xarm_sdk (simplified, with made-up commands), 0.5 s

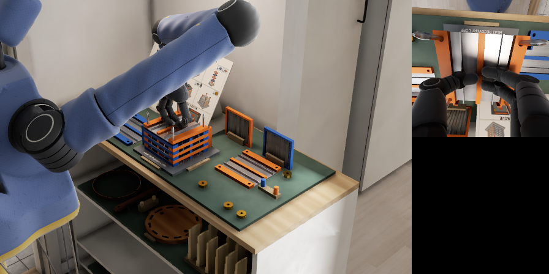R 622 -60 123, 0 0 -100, 0 100 0, 5, tips 0 -16 159, 15 11 160, -15 12 160. Camera -580 -1558 1247, 57 64 -52, 75 -67 0
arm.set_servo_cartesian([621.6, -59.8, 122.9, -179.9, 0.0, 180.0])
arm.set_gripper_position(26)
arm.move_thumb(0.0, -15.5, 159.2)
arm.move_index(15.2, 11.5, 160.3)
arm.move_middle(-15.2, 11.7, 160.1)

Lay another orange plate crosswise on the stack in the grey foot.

arm.set_servo_cartesian([621.1, -60.1, 120.4, -180.0, 0.1, 179.9])
arm.set_gripper_position(0)
arm.move_thumb(0.0, -13.6, 158.2)
arm.move_index(15.2, 9.9, 159.8)
arm.move_middle(-15.2, 10.1, 159.6)
